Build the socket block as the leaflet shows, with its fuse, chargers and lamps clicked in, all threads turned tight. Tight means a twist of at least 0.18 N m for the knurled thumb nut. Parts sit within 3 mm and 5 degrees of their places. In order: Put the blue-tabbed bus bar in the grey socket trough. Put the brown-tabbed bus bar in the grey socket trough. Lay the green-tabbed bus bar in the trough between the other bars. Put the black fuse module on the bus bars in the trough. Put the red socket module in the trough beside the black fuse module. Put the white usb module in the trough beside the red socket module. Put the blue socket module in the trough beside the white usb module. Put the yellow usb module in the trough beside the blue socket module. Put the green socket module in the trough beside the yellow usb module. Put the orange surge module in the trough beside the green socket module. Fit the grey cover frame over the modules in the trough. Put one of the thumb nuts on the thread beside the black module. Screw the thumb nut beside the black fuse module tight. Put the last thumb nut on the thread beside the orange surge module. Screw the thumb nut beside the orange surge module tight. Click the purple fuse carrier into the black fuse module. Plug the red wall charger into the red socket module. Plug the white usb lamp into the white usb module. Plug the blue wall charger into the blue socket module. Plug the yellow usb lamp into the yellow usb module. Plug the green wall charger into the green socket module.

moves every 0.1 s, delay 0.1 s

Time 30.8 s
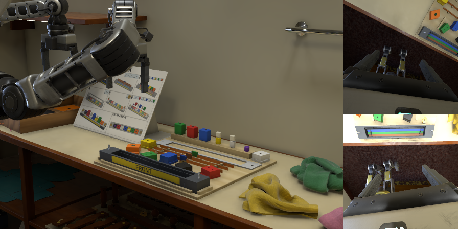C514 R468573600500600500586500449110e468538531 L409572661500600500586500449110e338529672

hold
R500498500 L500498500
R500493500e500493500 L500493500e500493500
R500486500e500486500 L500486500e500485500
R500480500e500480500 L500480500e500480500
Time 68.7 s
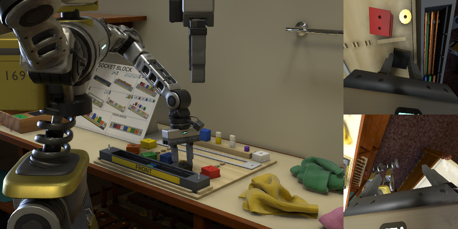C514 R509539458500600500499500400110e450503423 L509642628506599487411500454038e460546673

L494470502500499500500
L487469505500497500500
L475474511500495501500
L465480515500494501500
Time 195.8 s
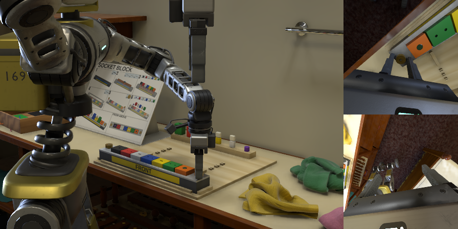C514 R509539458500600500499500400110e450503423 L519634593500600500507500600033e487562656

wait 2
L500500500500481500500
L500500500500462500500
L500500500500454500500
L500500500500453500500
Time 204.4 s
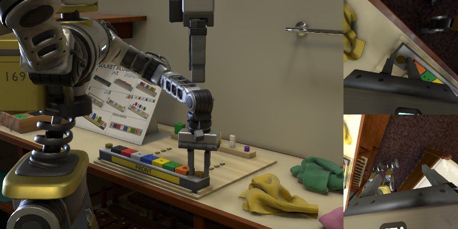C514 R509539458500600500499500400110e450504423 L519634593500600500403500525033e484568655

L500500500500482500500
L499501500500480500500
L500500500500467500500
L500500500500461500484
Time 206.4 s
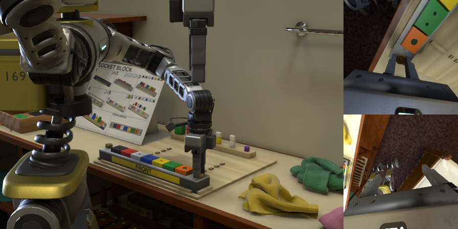C514 R509539458500600500499500400110e450503423 L519635593500600500541500591024e488560656

L500500500500499500504
hold
hold
L500500500500499500510
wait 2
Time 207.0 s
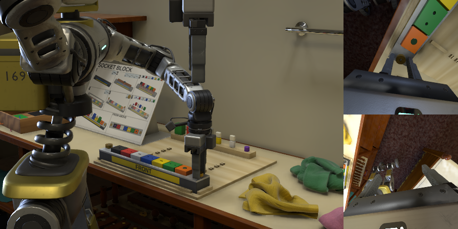C514 R509539458500600500499500400110e450503423 L519635593500600500541500591034e488560656

hold
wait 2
L500500500500477500500
L500500500500455500500
L500499500500447500500
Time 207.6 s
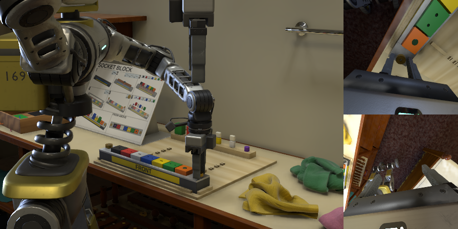C514 R509539458500600500499500400110e450503423 L519635593500600500528500596034e488561656

L500500500500446500500
L500500500500446500500e497504500
L500500500500446500500
L500500500500446500500
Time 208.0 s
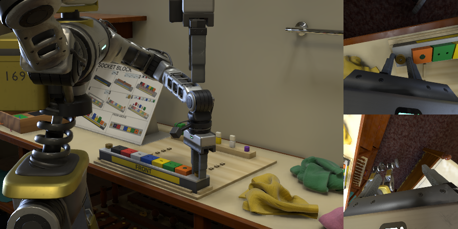C514 R509538458500600500499500400110e450503423 L519634593500600500450500587034e486564656

L500500500500446500500
L500500500500446500500
L500500500500446500500
L500500500500446501500
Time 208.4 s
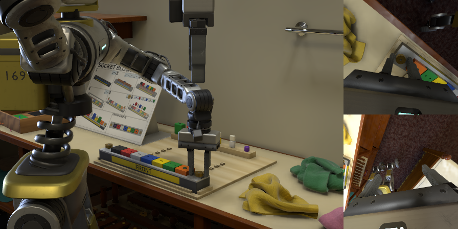C514 R509539458500600500499500400110e450503423 L519634593500600500401500514034e483568655

L500500500500453500483
L500500500500491500500
L500500500500531500500e505492502
L500500500500551500500
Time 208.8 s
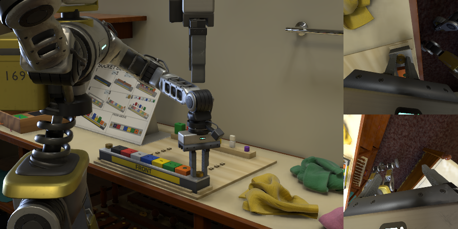C514 R509539458500600500499500400110e450503423 L519634593500600500403500478024e483569655

L500500500500555500500
L500500500500555500500
L500500500500555500500
L500500500500555499500
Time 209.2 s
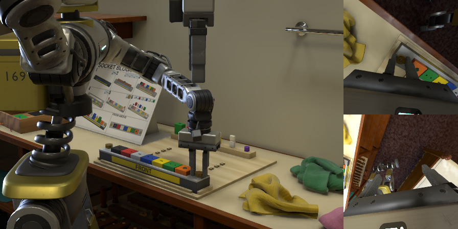C514 R509538458500600500499500400110e450503423 L519634593500600500416500554024e485565656

L500500500500556499500
L500500500500556500500
L500500500500555500500
L500500500500555500500
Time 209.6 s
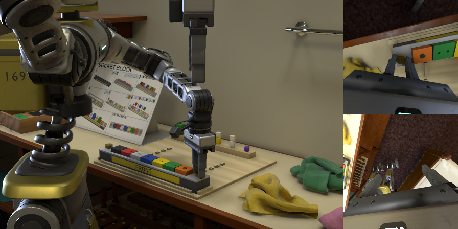C514 R509539458500600500499500400110e450503423 L519634593500600500473500596024e487563656

L500500500500552500500
L500500500500533500500
L500500500500512500500e503495500
hold
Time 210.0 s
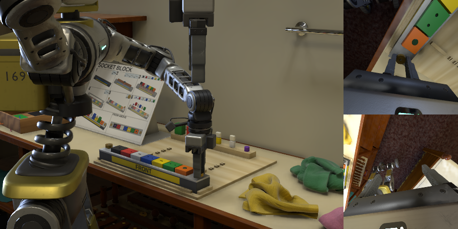C514 R509539458500600500499500400110e450503423 L519635593500600500539500592024e488561656

hold
L500500500500499500510
hold
hold
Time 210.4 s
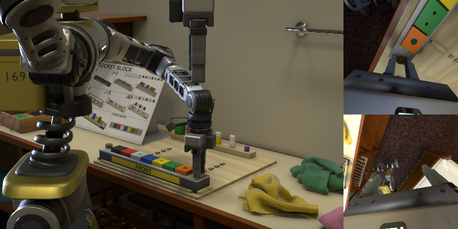C514 R509539458500600500499500400110e450504423 L519635593500600500541500591025e489560656

L500500500500500500500
hold
hold
L500500500500477500500
L500500500500455500500
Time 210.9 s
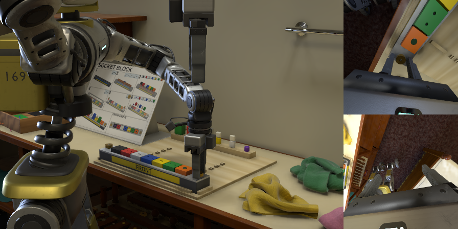C514 R509539458500600500499500400110e450504423 L519635593500600500537500593034e489560656

L500500500500447500500
L500500500500446500500
L500500500500446500500
L500500500500446500500
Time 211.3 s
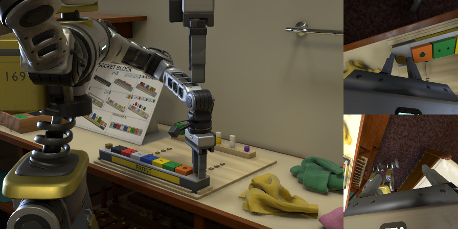C514 R509539458500600500499500400110e450504423 L519635593500600500460500591034e487563656

L500500500500446500500
L500500500500446500500
L500500500500446500500e497505499
L500500500500446501500
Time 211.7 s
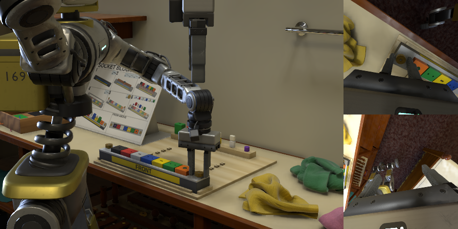C514 R509539458500600500499500400110e450504423 L519634593500600500406500534034e484567656

L500500500500445501500
L499501500500453500483
L500500500500491500500
L500500500500532500500
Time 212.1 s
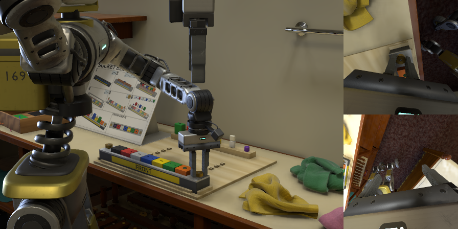C514 R509539458500600500499500400110e450503423 L519635593500600500406500466024e483570655

L500500500500551499500
L500500500500555499500
L500500500500555500500
L500500500500555500500
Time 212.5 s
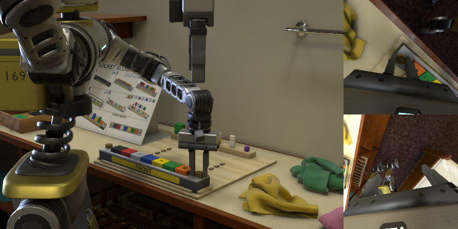C514 R509539458500600500499500400110e450503423 L519635593500600500407500537025e484567656

L500500500500555500500
L500500500500556500500e506490501
L500500500500555500500
L500499500500555500500
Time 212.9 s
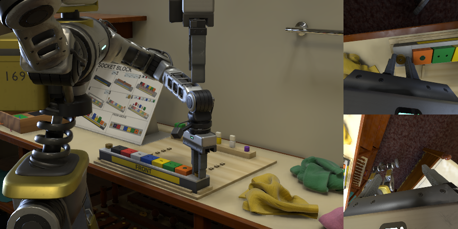C514 R509539458500600500499500400110e450503423 L519635593500600500463500593024e486564656

L500499500500555500500
L500500500500552499500
L500500500500533499500
L500500500500513500500
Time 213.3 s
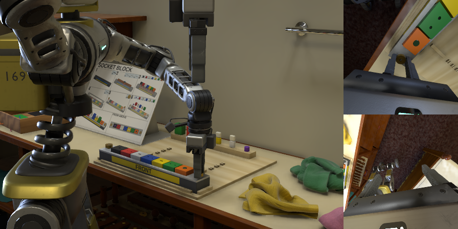C514 R509538458500600500499500400110e450503423 L519635593500600500539500592024e488560656

hold
hold
L500500500500499500510
hold
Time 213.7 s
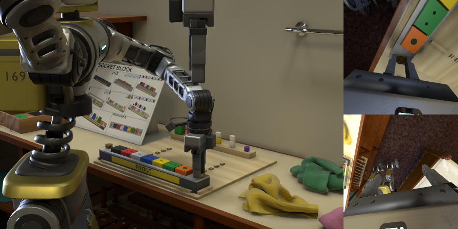C514 R509539458500600500499500400110e450503423 L519635593500600500542500591024e488560656

hold
hold
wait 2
L500500500500477500500
L500500500500455500500
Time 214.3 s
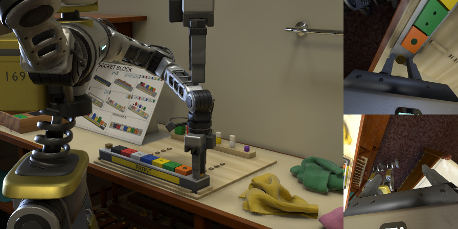C514 R509539458500600500499500400110e450503423 L519635593500600500541500591034e488560656

L500500500500447500500
L500500500500446500500e497505500
L500500500500446500500
L500500500500446500500
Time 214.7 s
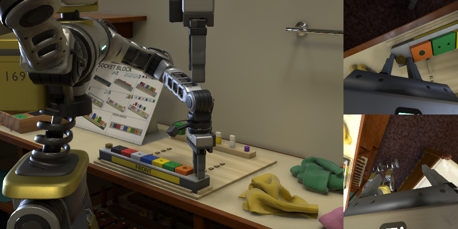C514 R509539458500600500499500400110e450503423 L519635593500600500469500595034e487563656

L500500500500446500500
L500500500500446500500
L500500500500446500500
L500500500499446500500e497505499
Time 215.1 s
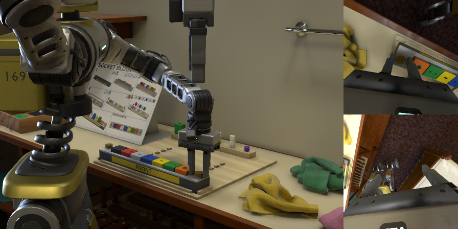C514 R509539458500600500499500400110e450503423 L519634593500600500410500543034e485567656

L500500500499446500500
L500500500500453501483
L500500500500491501500
L500500500500531500500
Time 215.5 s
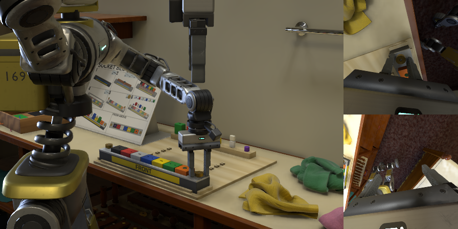C514 R509539458500600500499500400110e450504423 L519634593500600500405500468025e483569655

L500500500500551499500
L500500500500555499500
L500500500500555500500
L500500500500555500500
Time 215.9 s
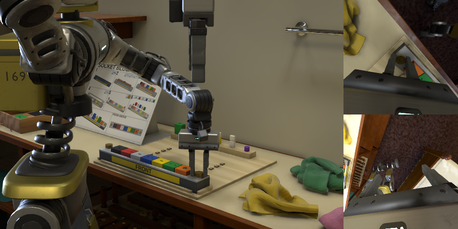C514 R509539458500600500499500400110e450504423 L519635593500600500407500537025e485566656

L500500500500555500500
L500500500500556499500
L500500500500556499500e506490500
L500500500500555500500
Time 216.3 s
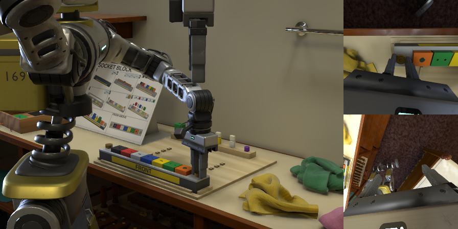C514 R509539458500600500499500400110e450504423 L519635593500600499463501593024e487563656

L500500500500555500500
L500500500500552500500
L500500500500533500500
hold
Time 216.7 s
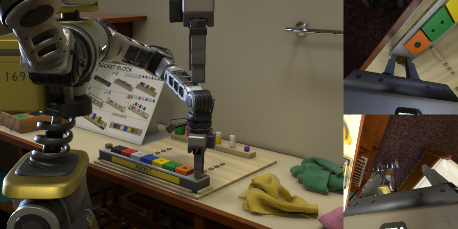C514 R509539458500600500499500400110e450504423 L519635593500600500531500595025e488560656

L500499500500502500500
hold
L500499500500499500510
hold
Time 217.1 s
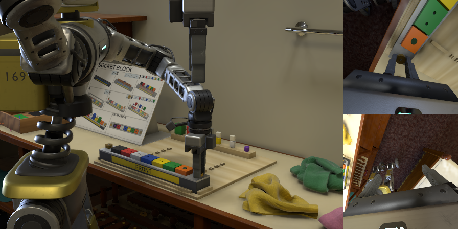C514 R509539458500600500499500400110e450504423 L519635593500600500541500591024e488560656

hold
hold
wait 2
L500501500500478500500
L500501500500455500500
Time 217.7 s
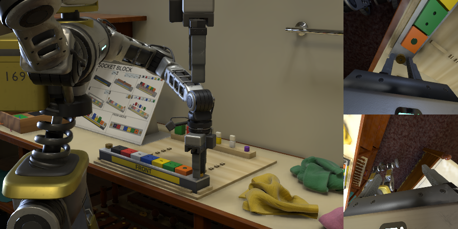C514 R509539458500600500499500400110e450504423 L519634593500600500540500591034e488560656

L500500500500447500500
L500500500500446500500
L500500500500446500500
L500500500500446500500e497504500
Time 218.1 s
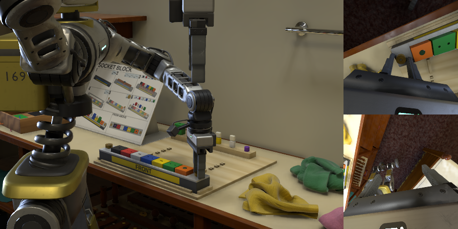C514 R509539458500600500499500400110e450504423 L519634593500600499469501595034e486563656

L500500500500446500500
L500500500500446500500
L499500500500446501500
L500500500500446500500
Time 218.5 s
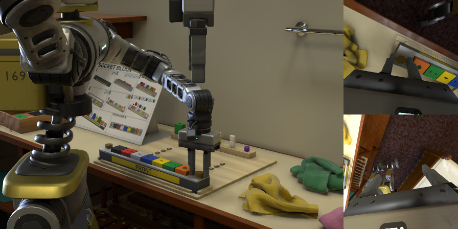C514 R509539458500600500499500400110e450503423 L519634593500600500406500534034e484567656

L500500500500445500500
L500500500500453500483
L500500500500491500500
L500500500500532500500
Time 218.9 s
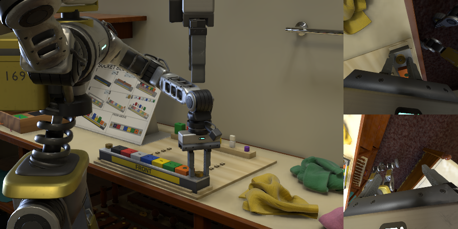C514 R509539458500600500499500400110e450503423 L519634593500600500405500467034e483570655

L500500500500551500500
L500500500500555500500e507489502
L500500500500555500500
L500500500500555500500
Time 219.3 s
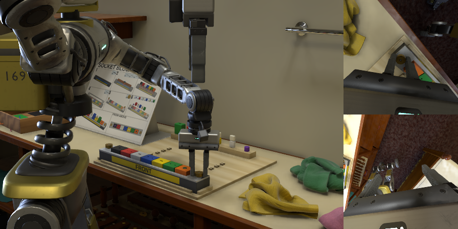C514 R509539458500600500499500400110e450504423 L519634593500600500407500537025e485566656

L500500500500555500500
L500500500500556500500
L500500500500556500500
L500500500500555499500
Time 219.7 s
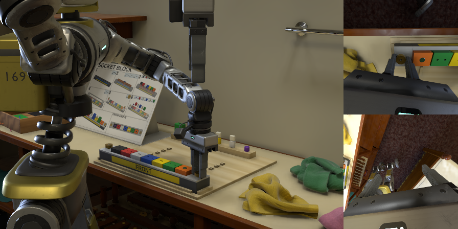C514 R509539458500600500499500400110e450504423 L519635593500600500463500593024e487563656

L500500500500555499500
L500500500500552500500
L500500500500533500500
hold
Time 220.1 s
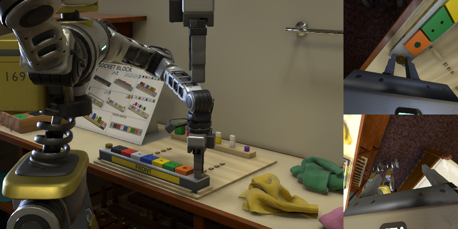C514 R509539458500600500499500400110e450504423 L519635593500600500537500593024e488561656

hold
hold
L500500500500500500510
hold
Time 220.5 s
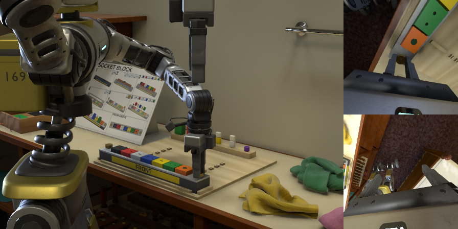C514 R509539458500600500499500400110e450504423 L519635593500600500541500591024e488561656

hold
hold
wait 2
L500500500500477500500e500500500
L500500500500454501500
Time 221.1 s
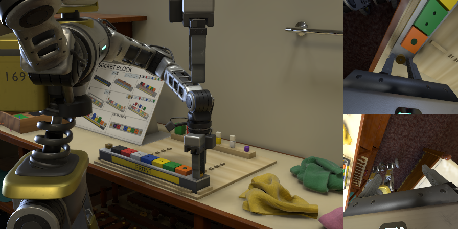C514 R509539458500600500499500400110e450504423 L519635593500600500537500593034e488561656

L500500500500446501500
L500500500500446500500
L500500500500446500500
L500500500500446500500
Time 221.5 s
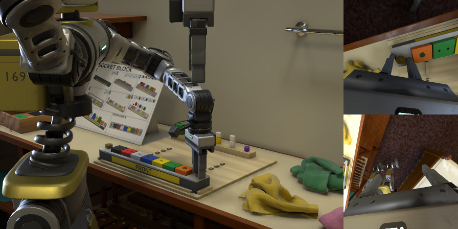C514 R509539458500600500499500400110e450504423 L519635593500600500450500587034e486564656

L501500500500446500500
L500500500500446500500
L500500500500446500500
L500500500500446500500e497505499
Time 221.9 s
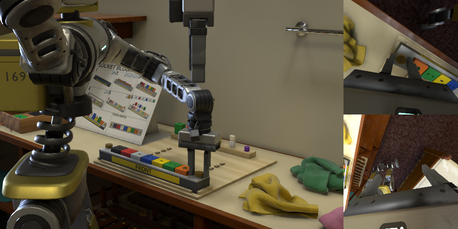C514 R509539458500600500499500400110e450504423 L519635593500600500406500533034e485567656

L500500500500446500500
L500500500500453500483
L500500500500491500500
L500500500500532500500
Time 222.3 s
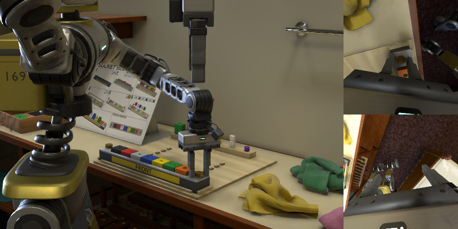C514 R509539458500600500499500400110e450503423 L519635593500600500406500466024e483569655

L500500500500551500500
L500500500500555500500
L500500500500555500500
L500500500500555500500
